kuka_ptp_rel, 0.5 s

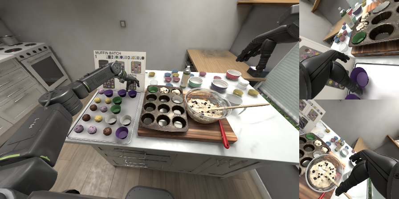R joints 157 59 -126 108 101 -77 43, 477 -277 1292, 0 0 -100, 100 0 0, 81, tips 13 -10 103, 18 89 104, 3 90 105, -11 90 102, -24 88 86. L joints 80 31 -79 52 98 -56 -31, 690 190 995, 0 0 -100, -70 72 0, 81, tips 13 9 104, 20 -87 105, 5 -88 106, -8 -34 55, -18 -32 50. Torso joints 765. Base. Camera 136 9 1439, 71 8 -70, 11 -99 0

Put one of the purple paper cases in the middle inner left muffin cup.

L: PTP_REL {A1 -1.79, A2 -0.66, A3 0.82, A4 -1.97, A5 0.08, A6 1.12, A7 -1.61}
